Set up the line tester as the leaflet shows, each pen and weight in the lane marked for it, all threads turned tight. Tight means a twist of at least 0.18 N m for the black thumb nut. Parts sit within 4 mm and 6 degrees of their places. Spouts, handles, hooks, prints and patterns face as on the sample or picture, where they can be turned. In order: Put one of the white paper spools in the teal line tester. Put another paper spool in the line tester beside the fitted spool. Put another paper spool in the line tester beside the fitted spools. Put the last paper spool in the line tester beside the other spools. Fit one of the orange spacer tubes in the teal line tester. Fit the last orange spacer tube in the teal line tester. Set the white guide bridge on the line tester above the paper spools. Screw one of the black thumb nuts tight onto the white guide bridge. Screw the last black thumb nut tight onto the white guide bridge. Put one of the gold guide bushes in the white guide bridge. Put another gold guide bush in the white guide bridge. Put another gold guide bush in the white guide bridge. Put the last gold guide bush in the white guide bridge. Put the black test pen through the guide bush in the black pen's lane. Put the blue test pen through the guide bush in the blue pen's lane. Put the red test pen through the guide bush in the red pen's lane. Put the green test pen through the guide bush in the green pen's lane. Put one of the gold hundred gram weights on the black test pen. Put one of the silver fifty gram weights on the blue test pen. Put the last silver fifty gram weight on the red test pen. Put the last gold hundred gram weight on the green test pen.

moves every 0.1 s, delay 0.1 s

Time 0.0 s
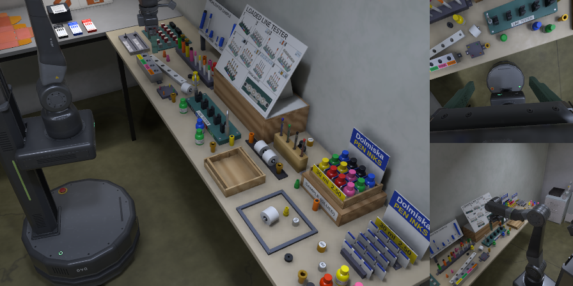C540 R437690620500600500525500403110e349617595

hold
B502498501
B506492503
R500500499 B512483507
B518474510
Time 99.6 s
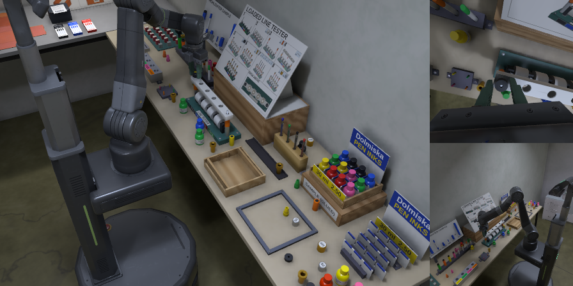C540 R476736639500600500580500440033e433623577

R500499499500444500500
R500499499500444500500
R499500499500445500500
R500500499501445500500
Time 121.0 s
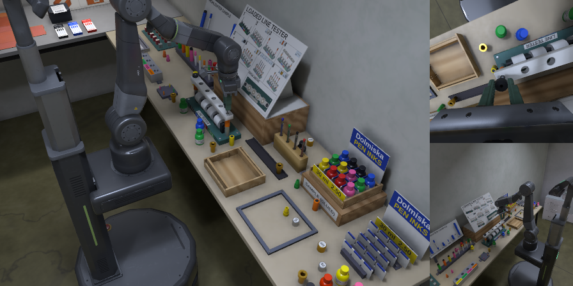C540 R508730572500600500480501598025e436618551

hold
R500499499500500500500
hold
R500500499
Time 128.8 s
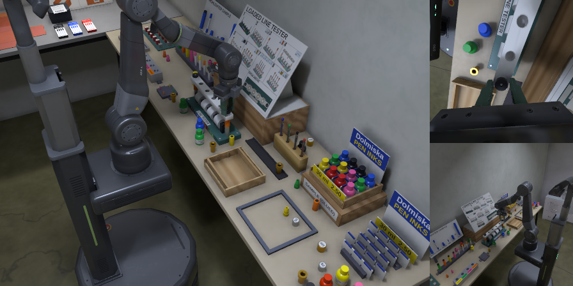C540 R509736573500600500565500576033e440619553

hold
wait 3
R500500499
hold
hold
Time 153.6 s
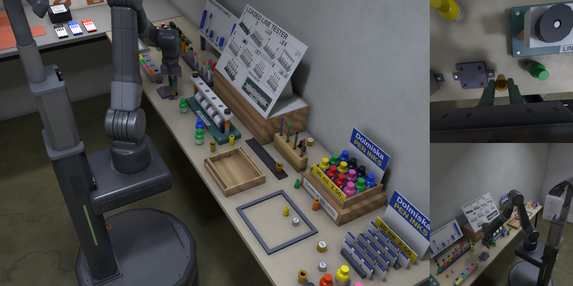C540 R451750640500600500545500411025e425625584

R519447491
R527451487
R537461483
R545472480
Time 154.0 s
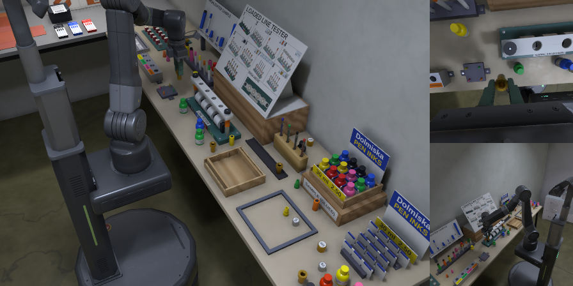C540 R461729635500600500545500411025e425620568

R547485480
R543497481
R532507486
R518514492
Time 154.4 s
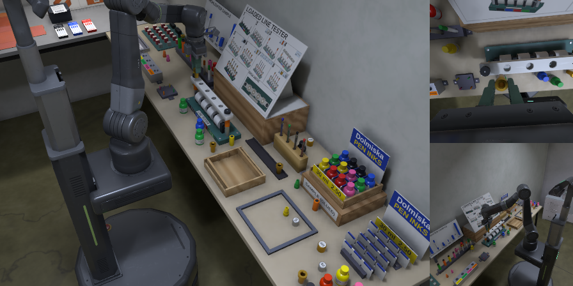C540 R480724627500600500545500411025e429619564

R507513497
R501507499
hold
hold
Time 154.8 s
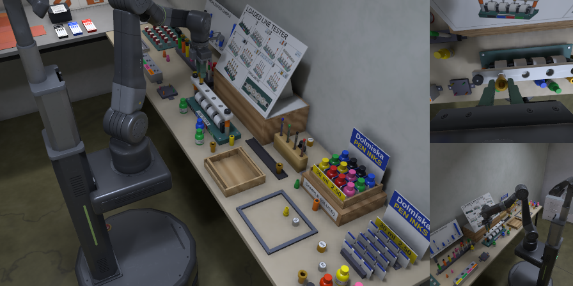C540 R483728626500600500545500411025e432620566

hold
R499504499
R499509499
R499511499501501500500
R500511499
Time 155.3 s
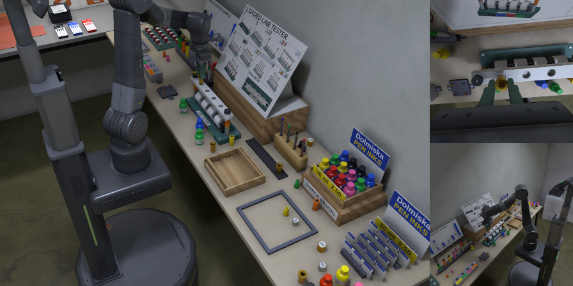C540 R482730626500600500545500411025e432620567

R500512499
R500511500
R500509500
R500508500
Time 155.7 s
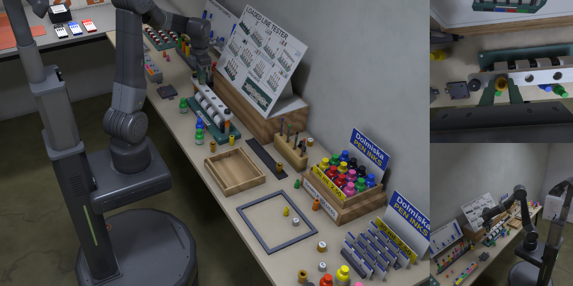C540 R482735626500600501545500410025e434621569

R500505500
hold
hold
R500500499500500500513
hold
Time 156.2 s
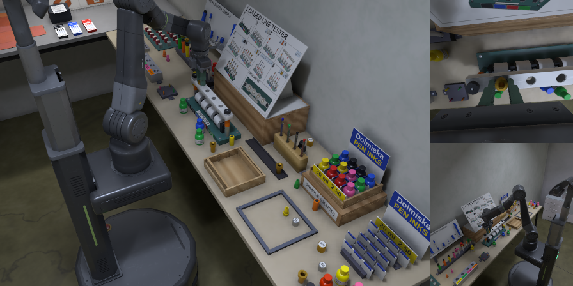C540 R482737626500600500545500410025e434622571

hold
hold
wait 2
R500495499
R500486499501500500500
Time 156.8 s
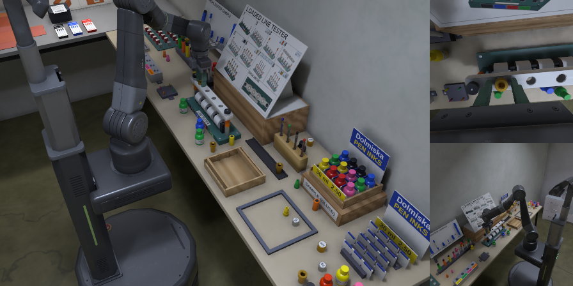C540 R482738626500600500545500410038e434622571

R501481492
R503484479
R506492464
R509502450
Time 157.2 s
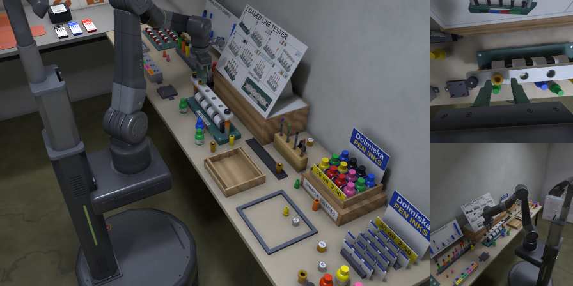C540 R483731622500600501545501410038e432620565

R511509442
R510512439
R510513439
R511513439
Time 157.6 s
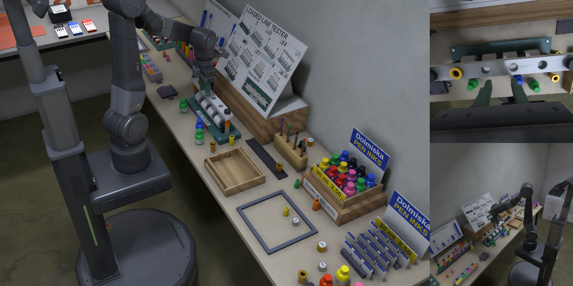C540 R487734599500600502544502410038e430618555

R511515440
R511517440
R510520443
R509524448
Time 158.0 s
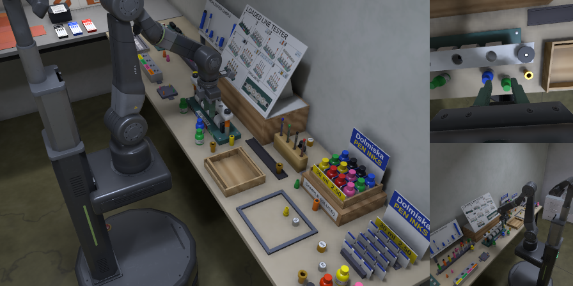C540 R492741573500600502545502410038e430617549

R507525460
R504523477498499500500
R502516490
hold
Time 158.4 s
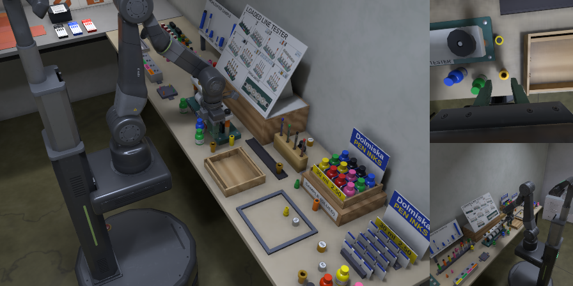C540 R495751556500600501545501411038e439619550

R500501499
hold
hold
hold
hold
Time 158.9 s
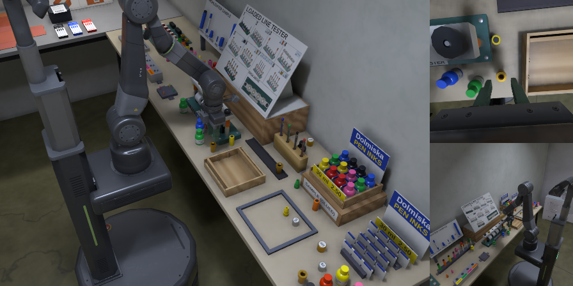C540 R495753556500600500545500411038e441619550

R499500501
hold
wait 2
R500506500
R500513500
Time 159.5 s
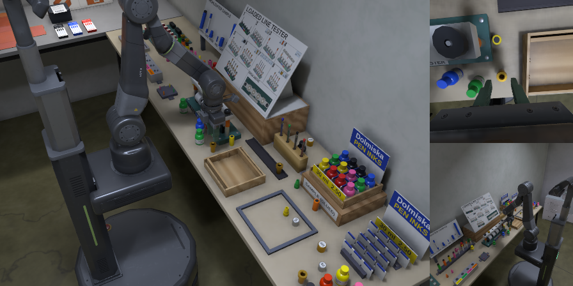C540 R495753556500600500545500411038e441619551

R500518499500501500500
R499519499
R499517500
R499512500
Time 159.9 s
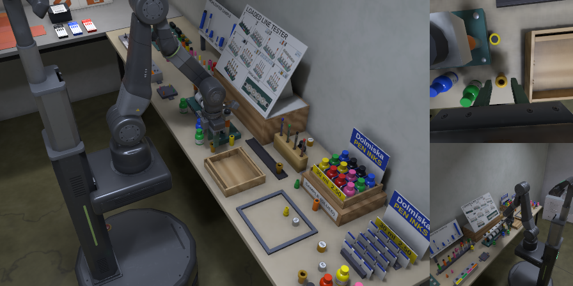C540 R495760556500600500544500410038e448621553

R499506500
hold
hold
hold
R500500500500500500481
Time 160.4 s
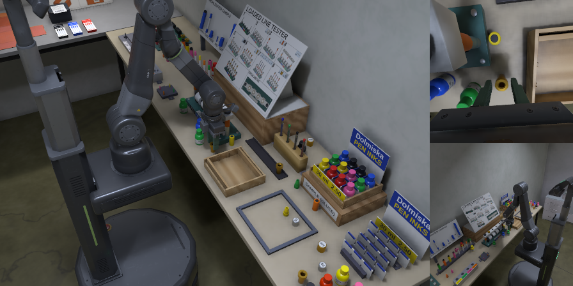C540 R495763556500600500544500410038e452622555

hold
hold
hold
hold
hold
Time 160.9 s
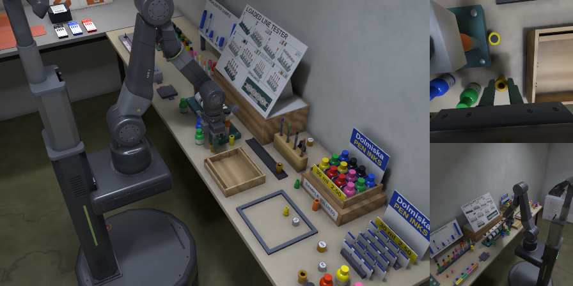C540 R495763556500600500544500410024e452622555

R500495500
R500487500
R499475502
R498461505
R498452512
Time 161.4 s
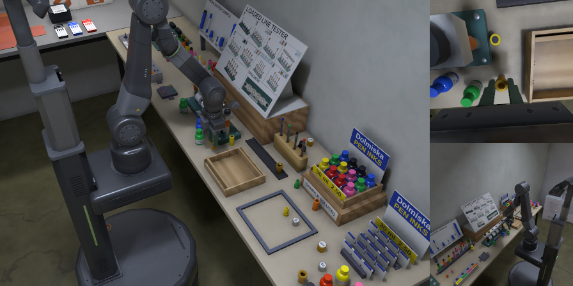C540 R495758556500600500544500410024e446620553

R498449520
R497453530
R496460540
R495470549
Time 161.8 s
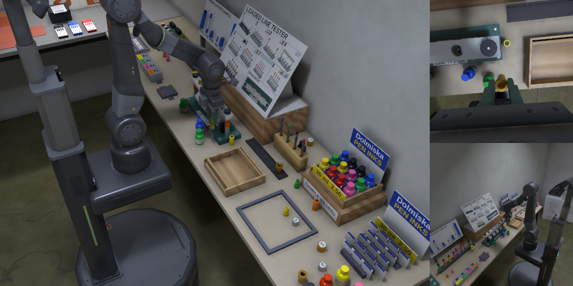C540 R494737564500600500544500410024e428617546

R494480554
R494487557501499500500
R495492559
R495496557
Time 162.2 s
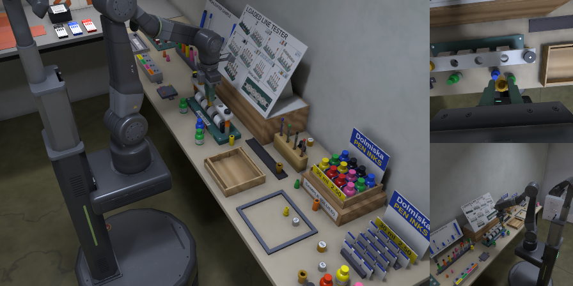C540 R492727586500600500545500411024e425617548

R495499554
R496503543
R497507529
R498507515
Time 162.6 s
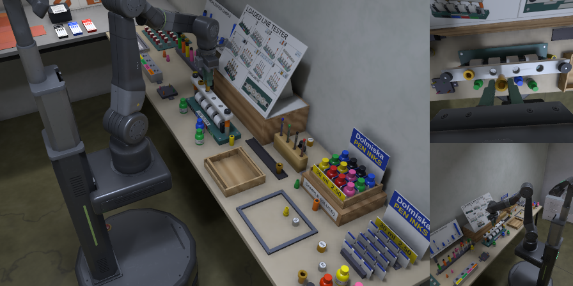C540 R489726609500600500545500411024e430618557

R500504505
R500501500
hold
hold
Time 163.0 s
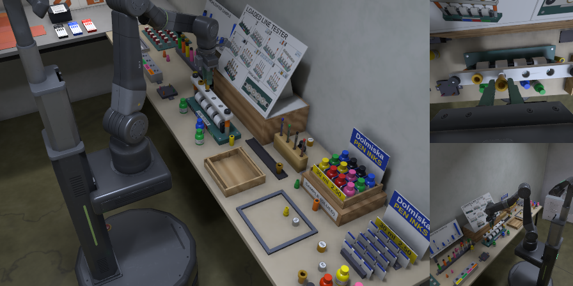C540 R489728613500600500545500411024e432619560

hold
hold
R500500499
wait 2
R500499499
hold
R500500499
R499504499
R499509499499501500500
R500511500
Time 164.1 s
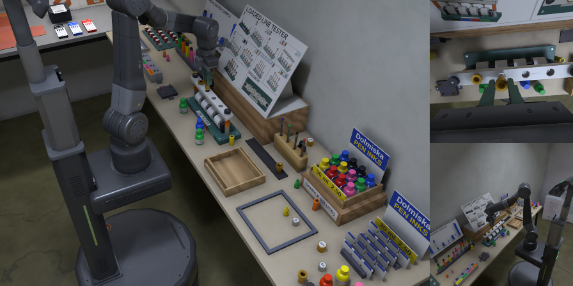C540 R489729612500600500545500411024e432619560

R500511500500500500500
R499511499
R500511499
R500510500
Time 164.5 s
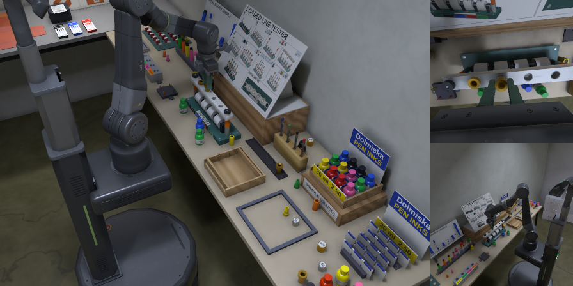C540 R489734613500600500545500411024e434620563

R500508500
R500505499
hold
hold
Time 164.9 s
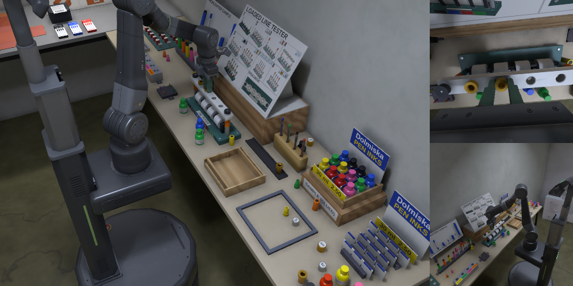C540 R489737613500600500545500411024e436620565

hold
R500499500500500500513
hold
hold
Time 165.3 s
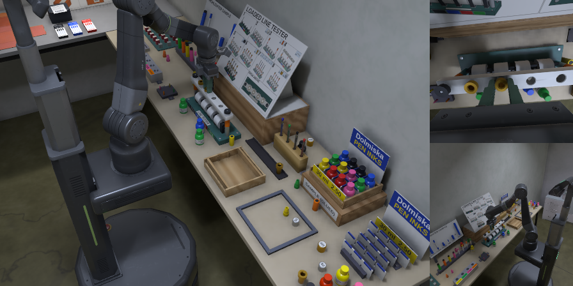C540 R489737613500600500545500411024e436620565

hold
R499500499
hold
R500495498
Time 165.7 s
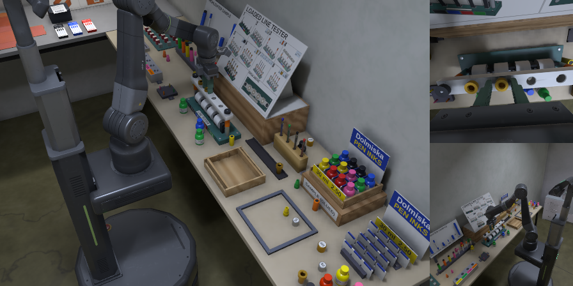C540 R489738613500600500545500411037e436620565

R502487497
R507481489
R516479477
R525483465
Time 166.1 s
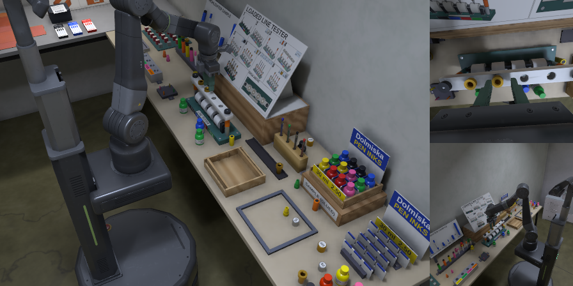C540 R491732609500600500545500411037e434619562

R532490457
R536497452
R537502451
R536505451
